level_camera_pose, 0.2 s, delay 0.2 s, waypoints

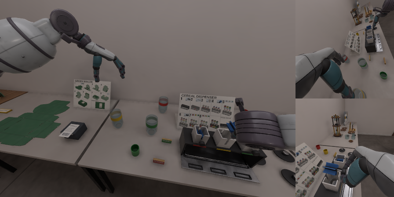R 420 395 272, 9 86 50, 97 3 -22, 10, tips 22 37 152, 23 79 154, 9 56 78. L -202 199 505, -1 100 2, -90 0 -43, 110, tips 22 7 153, 30 -123 155, 6 -123 155. Base. Camera 684, 0 56 83, 100 0 0
R605599318509586550597503478010t500500500i500500500m500500500 L450550376499600502410500457110t500500500i500500500m500500500 B500500500

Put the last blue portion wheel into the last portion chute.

R603605319511587548598499481000t503521494i503480493m500499501 L450550376500600502410501456109
